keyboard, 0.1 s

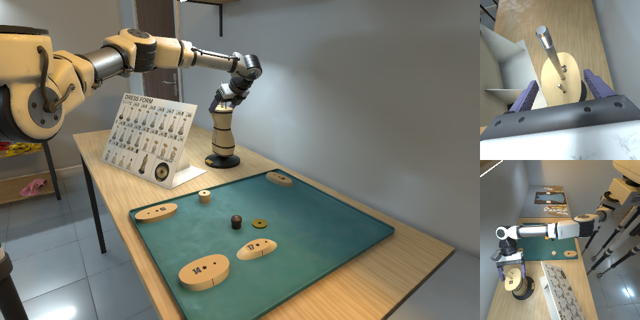R -66 215 1074, -46 71 54, 76 0 65, 89. Base. Camera 447, 1 37 93, 100 -2 0

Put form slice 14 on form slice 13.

> d4 r1 s4
